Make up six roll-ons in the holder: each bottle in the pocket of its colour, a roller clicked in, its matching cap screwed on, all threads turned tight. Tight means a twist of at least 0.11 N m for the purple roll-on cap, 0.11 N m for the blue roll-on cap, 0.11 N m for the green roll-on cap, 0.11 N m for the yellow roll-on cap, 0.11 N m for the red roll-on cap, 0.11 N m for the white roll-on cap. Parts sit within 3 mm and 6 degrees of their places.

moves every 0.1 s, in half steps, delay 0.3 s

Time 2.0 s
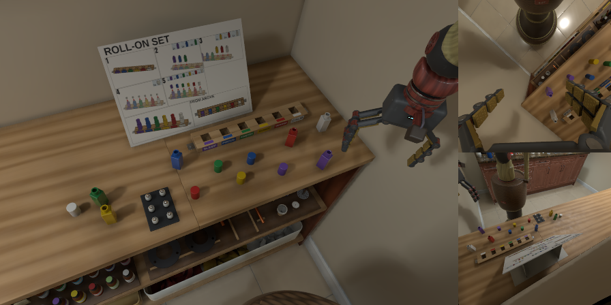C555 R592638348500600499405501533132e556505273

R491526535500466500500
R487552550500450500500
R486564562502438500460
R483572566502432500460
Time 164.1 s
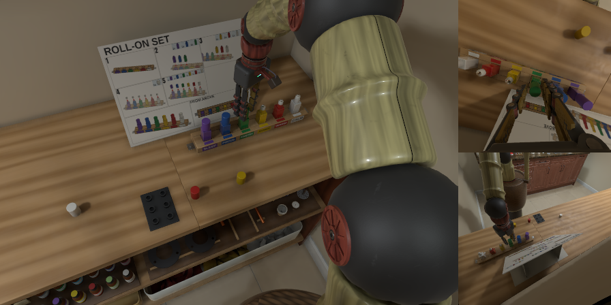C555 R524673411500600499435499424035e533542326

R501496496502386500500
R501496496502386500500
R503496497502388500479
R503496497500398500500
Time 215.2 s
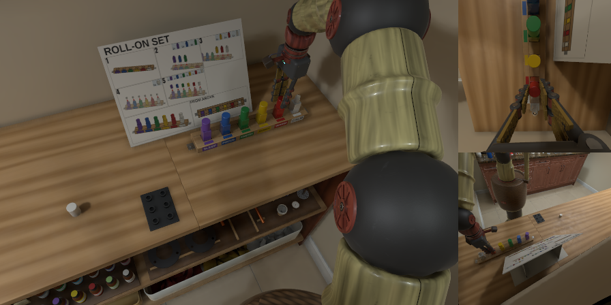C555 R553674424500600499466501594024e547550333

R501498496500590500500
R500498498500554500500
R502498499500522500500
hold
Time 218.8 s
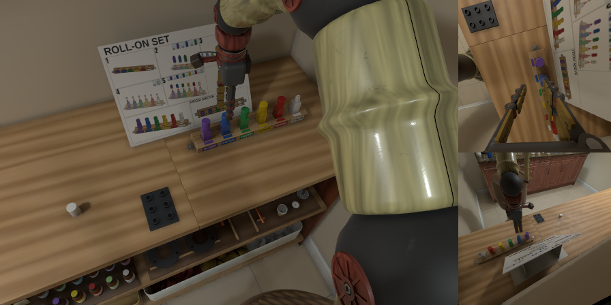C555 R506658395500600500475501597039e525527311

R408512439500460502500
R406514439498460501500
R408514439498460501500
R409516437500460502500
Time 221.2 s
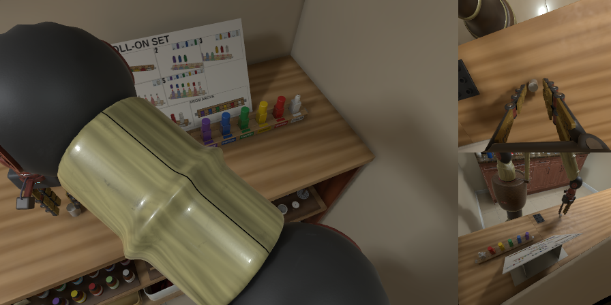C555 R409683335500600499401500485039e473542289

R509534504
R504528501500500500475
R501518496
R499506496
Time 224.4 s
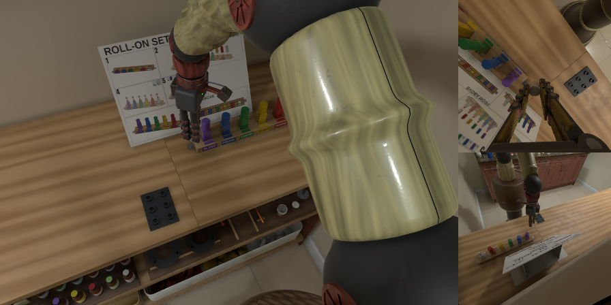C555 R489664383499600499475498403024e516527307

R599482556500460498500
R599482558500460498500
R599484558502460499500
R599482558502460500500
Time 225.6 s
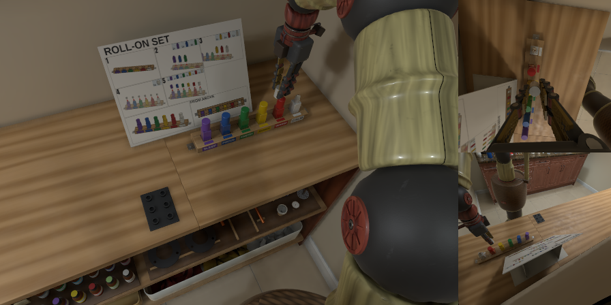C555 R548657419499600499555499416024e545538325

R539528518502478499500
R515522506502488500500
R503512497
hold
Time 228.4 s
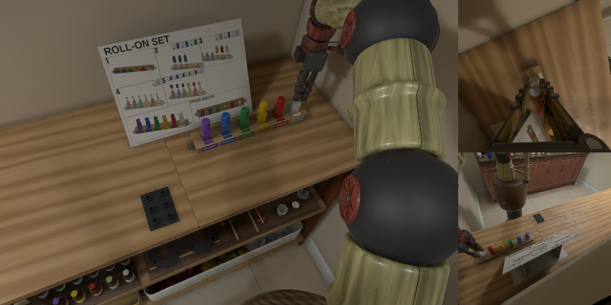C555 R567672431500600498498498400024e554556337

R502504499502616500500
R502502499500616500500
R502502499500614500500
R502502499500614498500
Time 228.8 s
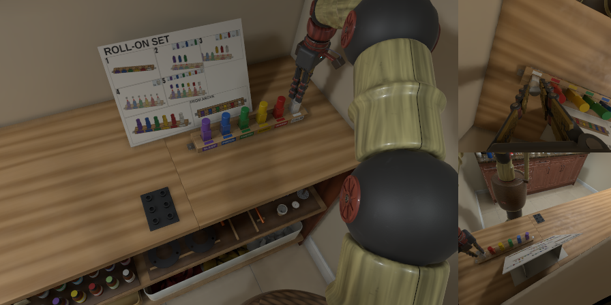C555 R567672431500600499426499433024e555556337

R502502499502616499500
R502502499502616499500
R502502499502616499500
R502502499500616500500
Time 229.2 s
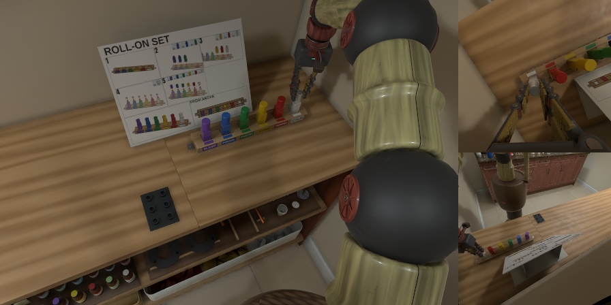C555 R567672431500600498400500508024e555556337

R503502497500616500500
R503502497500614498500
R503502497500614498500
R503502497500616498500
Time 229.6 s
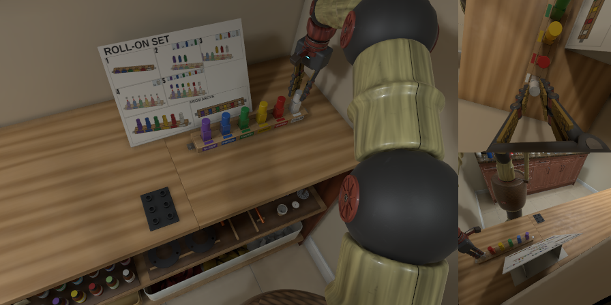C555 R567673431500600499438501578024e555556337

R503502497500614500511
R503502497500604500500
R501502496500588498500
R501502496500554498500
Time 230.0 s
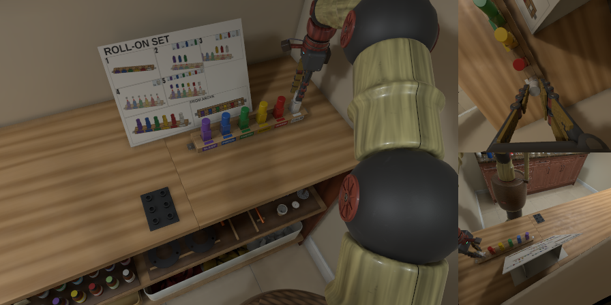C555 R567673431500600499504501600024e555556337

R501502496500516500500
R501502496500470500500
R501502496500434500500
R501502496502406500500
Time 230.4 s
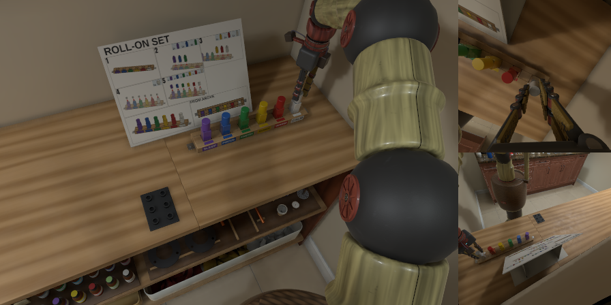C555 R567673431500600499560501580024e555556337

R501496496502392500500
R501492494502388500500
R501494494502386500500
R503496497500386500500
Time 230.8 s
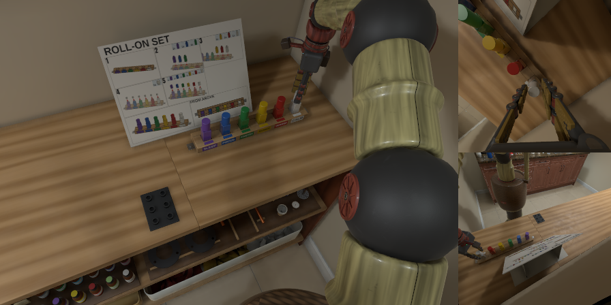C555 R567674431500600499514501599035e555556337

R502498499500386500500
R500498498500386500500
R501496496502386500500
R501494496502386500500
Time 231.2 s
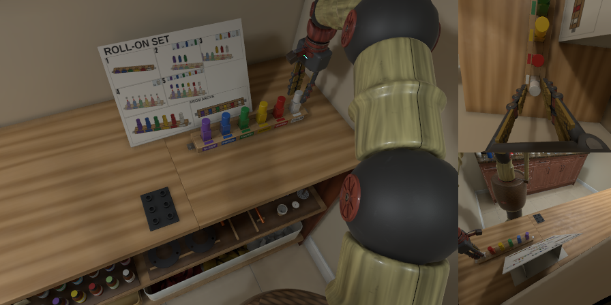C555 R568673431500600499438501578035e555556337

R501496496502388500500
R501498496500388500500
R500498498500386500500
R500496498502386500500
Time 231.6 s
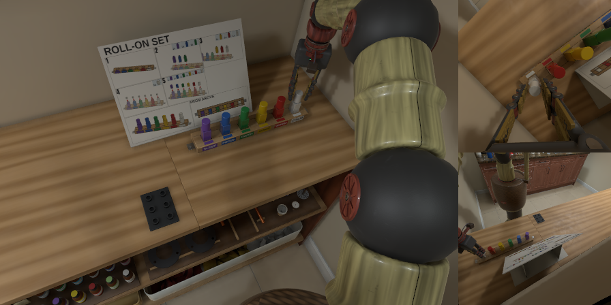C555 R568673431500600499400500508035e555556337

R500494498502386500500
R501494496502386499500
R501496496500386498500
R501498496500386500500
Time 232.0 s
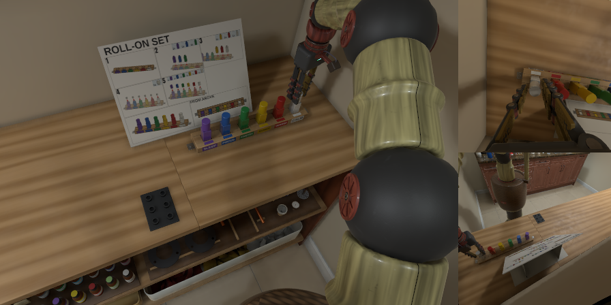C555 R567674431500600499425499434035e555556337

R501496496500386500500
R503496497502386500500
R501496496502388500479
R501496496500398500500
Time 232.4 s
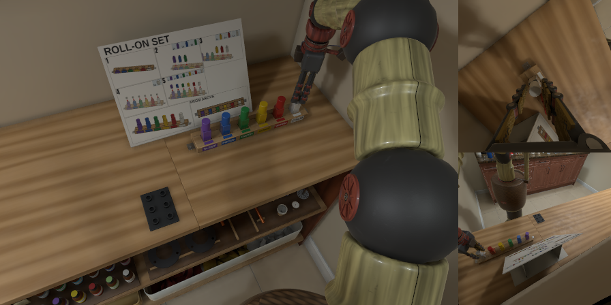C555 R567673431500600499498499400035e554556337

R500496498500414500500
R500496498500448500500
hold
hold
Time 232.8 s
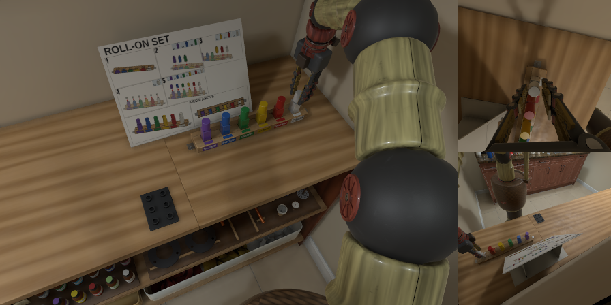C555 R568673431500600499567499426035e554556337

hold
hold
hold
R501496496500534500500
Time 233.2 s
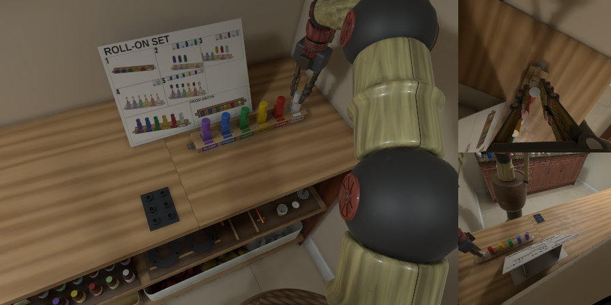C555 R567673431500600499578499437024e554556337

R501496496500568500500
R503496497500594500500
R501496496500606500500
R500496498500614500500
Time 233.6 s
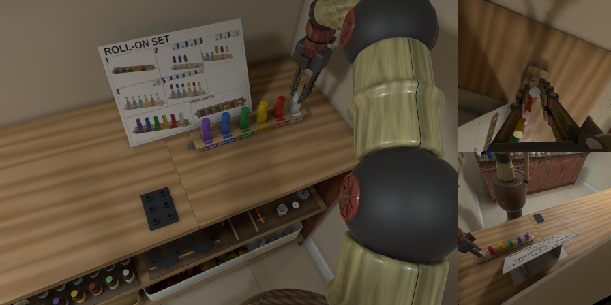C555 R567673431500600499567499426023e554556337

R500496498500614500500
R500496498500614500500
R500496498500614500500
R500496498500614500500
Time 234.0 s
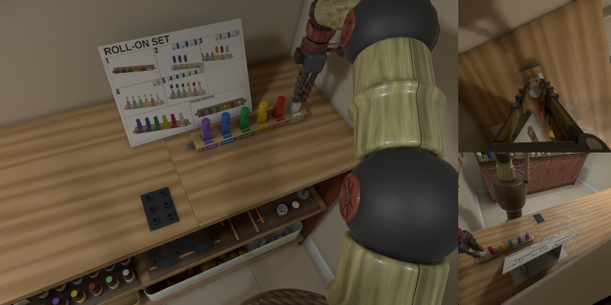C555 R568674431500600499508499400023e554556337

R500496498502614500500
R500496498502614500500
R500496498502614500500
R502496499502614500500
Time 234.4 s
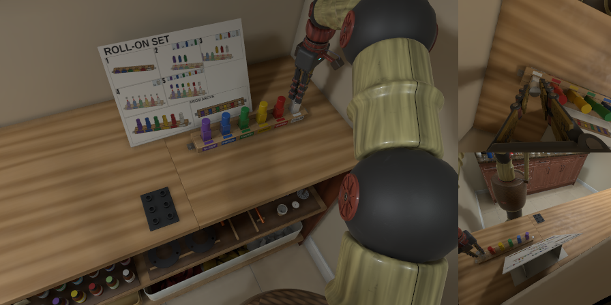C555 R567674431501600498426499433023e554556337

R502496499502614500500
R502496499502614500500
R502496499502614500500
R502496499502614500500
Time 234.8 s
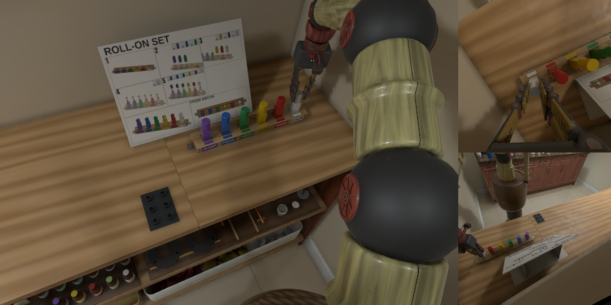C555 R567674431501600499400501498023e554556337

R502496499502614500500
R502496499502614500500
R502496499502614499500
R502496499500614498500
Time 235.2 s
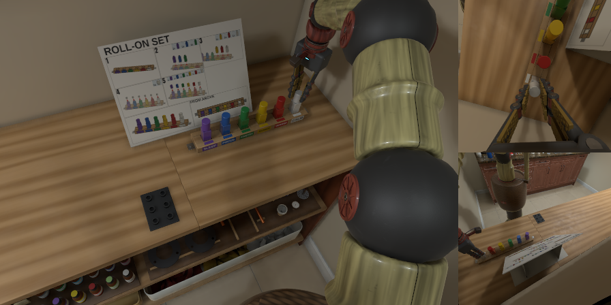C555 R567674431500600498430501572023e555556337

R502496499500612498511
R503496497502602500500
R503496497502586499500
R503496497502554499500
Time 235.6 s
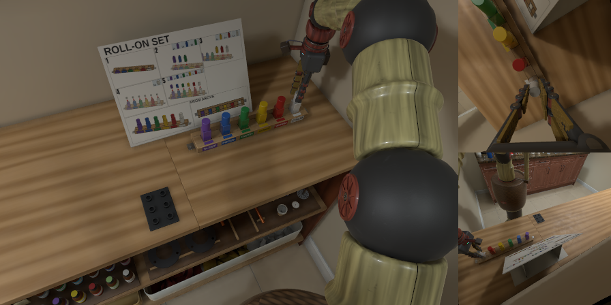C555 R567674431500600498514502599023e555557337

R499498496500516500500
R499496496500468500500
R501496496500432500500
R501496496502406500500
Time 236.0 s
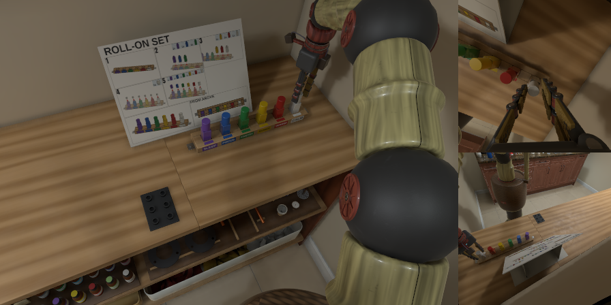C555 R568674431500600499561500579035e555556337

R501496496502394500500
R501496496500388500500
R501496496500386500500
R500498498500386500500
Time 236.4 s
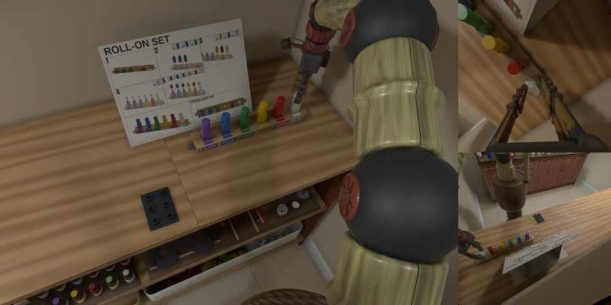C555 R567674431500600499514501599035e555556337

R502496499502386500500
R503496497502386500500
R501496496500386500500
R501496496500386500500
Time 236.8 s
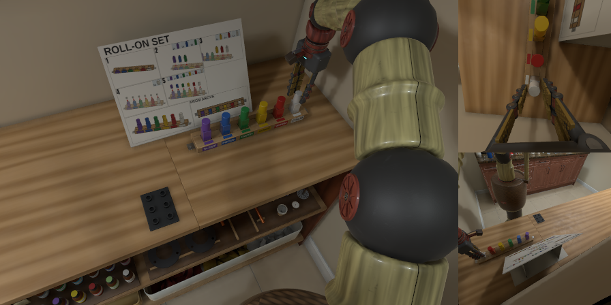C555 R567674431500600499438501579035e554556337

R500496498500386500500
R501496496502386500500
R501496496502386500500
R501496496502386500500
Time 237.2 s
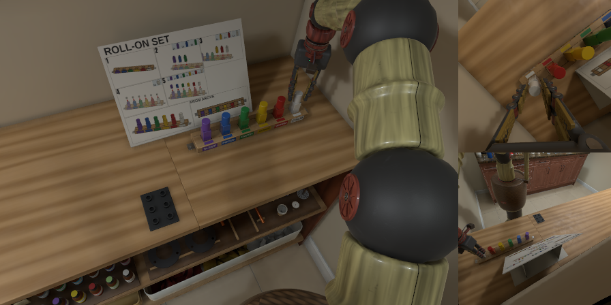C555 R567674431500600499400500509035e555556337

R501496496500386500500
R501496496500386498500
R500496498502388499500
R500496498502388500500
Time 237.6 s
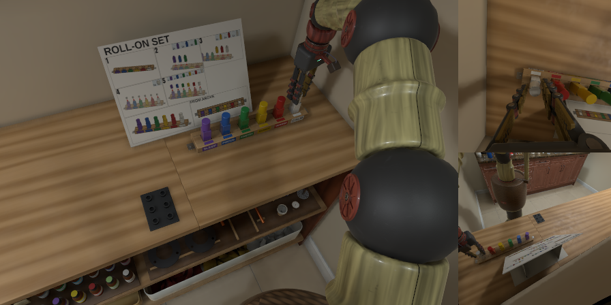C555 R567674431500600499426499433035e555556337

R501496496500386500500
R503496497500386500500
R501496496500388500480
R501496496502398500500
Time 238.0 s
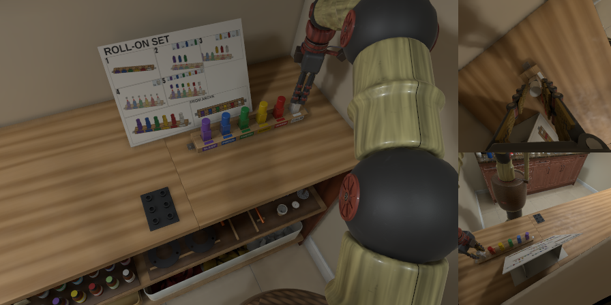C555 R567674431500600499497499400035e554556337

R500496498502414500500
R501496496500448500500
R501496496500484500500
R501496496500530500500
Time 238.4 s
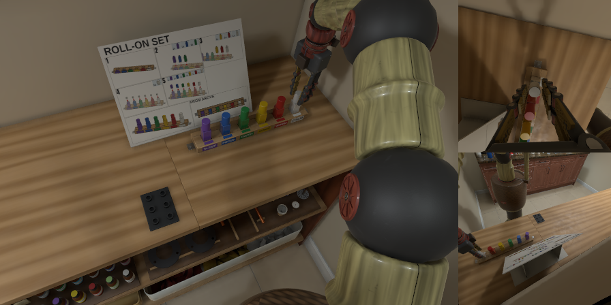C555 R567674431500600499561499421035e554556337

R500496498500568500500
R501496496500594500500
R501496496500608500500
R501496496500612500500
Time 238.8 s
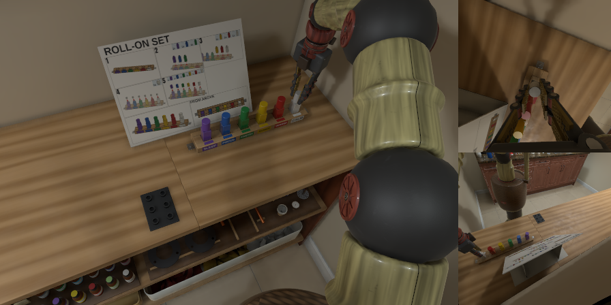C555 R567674431500600499567499426024e554556337

R500496498500614500500
R500496498500614500500
R500496498500614502500
R500496498500614502500
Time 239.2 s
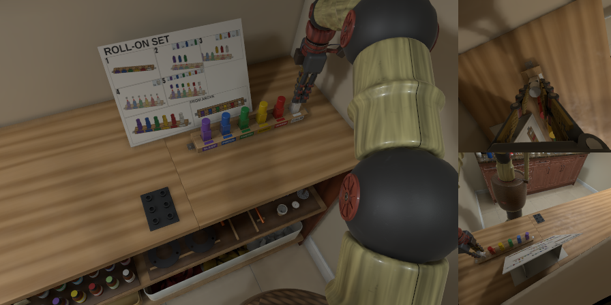C555 R568674431500600499498499400023e554556337

R500496498502614500500
R500496498502614500500
R500496498502614500500
R500496498500614502500
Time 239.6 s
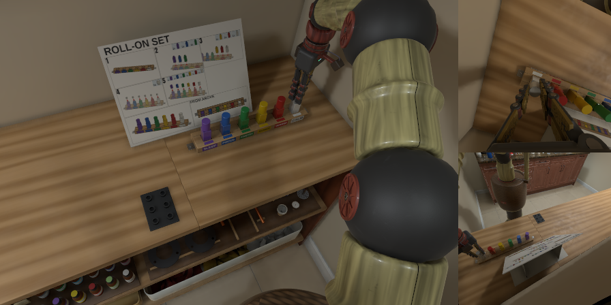C555 R568674431500600498425499433023e555556337

R500496498500614500500
R500496498502614500500
R500496498502614500500
R501496496502614500500
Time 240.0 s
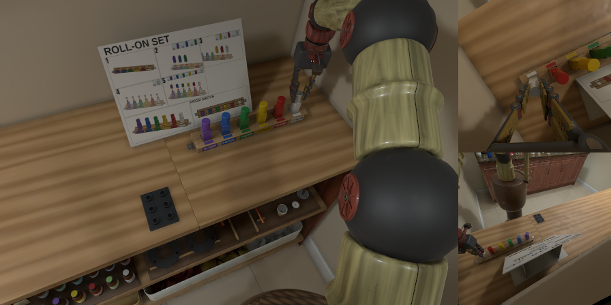C555 R567674431500600498400500509023e554556337

R502496499502614500500
R502496499502614500500
R502496499502614500500
R502496499500616500500
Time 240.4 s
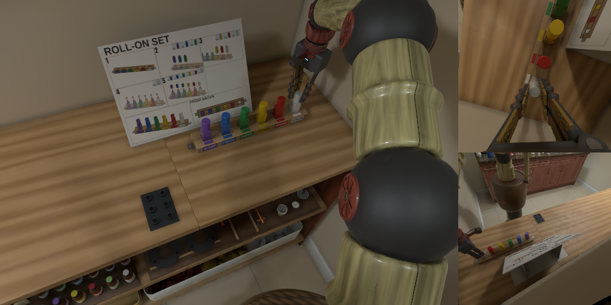C555 R567674431500600499438501578023e554556337

R500496498500614500500
R500498498502604500500
R501498496502588500500
R503498497500556500500
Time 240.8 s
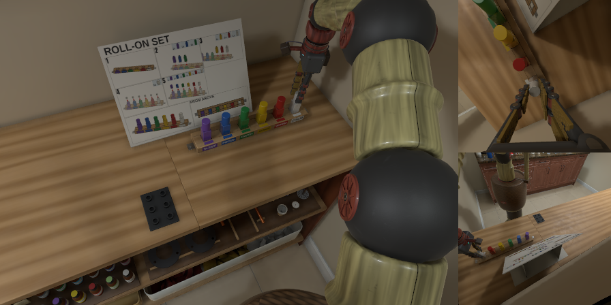C555 R567674431500600498514502599024e555557338

R502498499500524500500
hold
hold
R502496499502500499514
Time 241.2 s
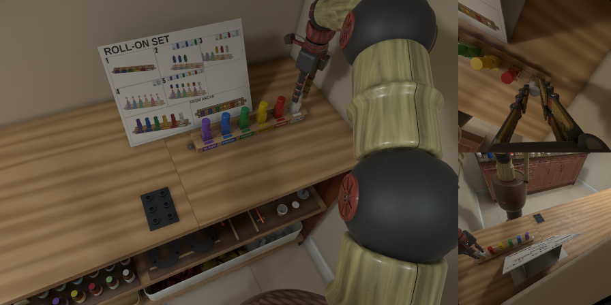C555 R567674431500600498560502580024e555557338

hold
hold
hold
hold
hold
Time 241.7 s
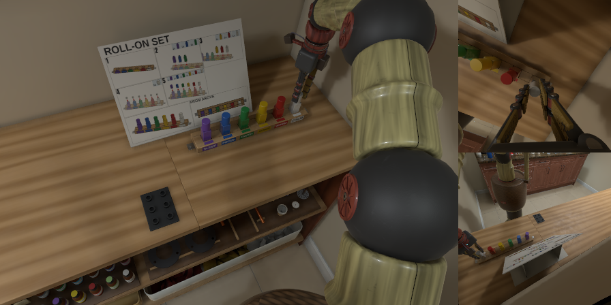C555 R567674431500600498560501580024e555557338

hold
hold
hold
hold
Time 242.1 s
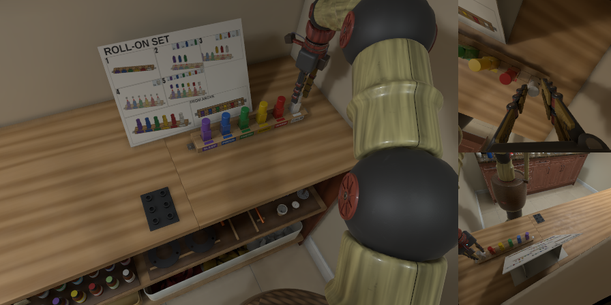C555 R568674431500600499561501579037e555557337

R501486496
R501472494500500500532
R502448490
R503430480
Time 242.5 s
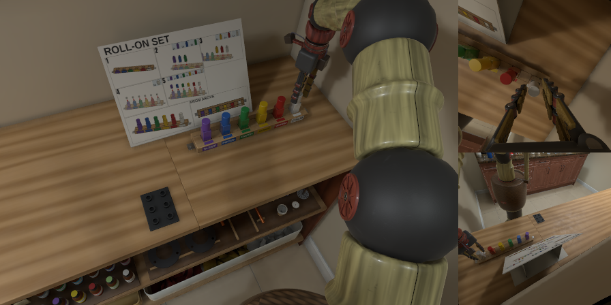C555 R567674431500600499561500579038e554556337

R508418461
R512420439
R515424425
R516430423500500502500
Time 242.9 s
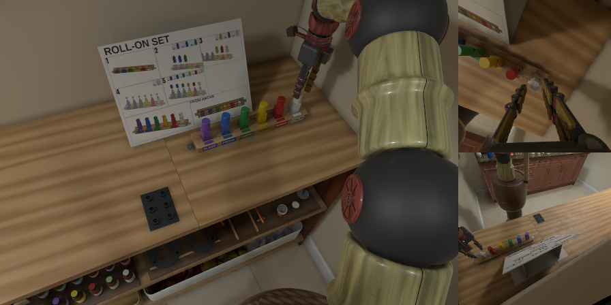C555 R568666429501600499561500579038e554550334

R514444429
R511456441
R509476457
R507488473
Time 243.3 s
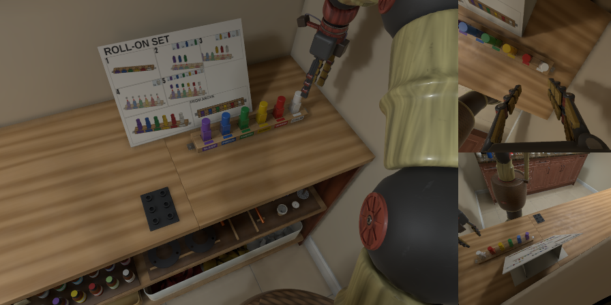C555 R570650416500600500561500579068e555534321

hold
R501498494
hold
hold
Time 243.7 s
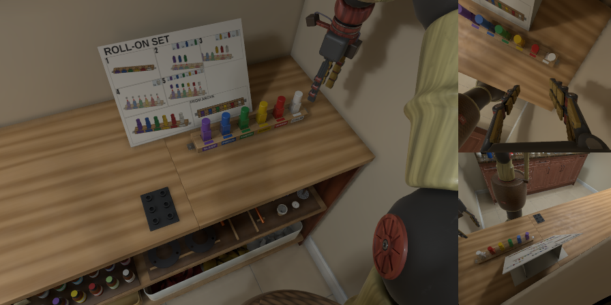C555 R572645407500600500561500579070e555527314

hold
hold
hold
hold
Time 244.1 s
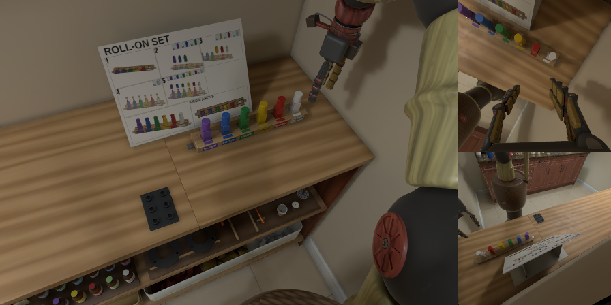C555 R572645407500600499561501579070e555527314

hold
hold
hold
hold
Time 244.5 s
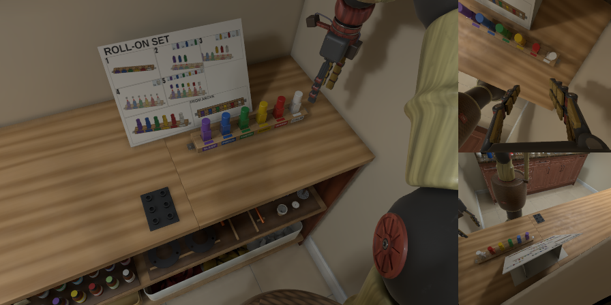C555 R572645407500600499561501579070e555527314

hold
hold
hold
hold
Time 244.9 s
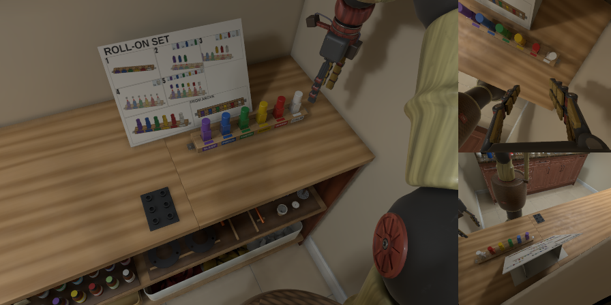C555 R572645407500600499561501579070e555527314

done
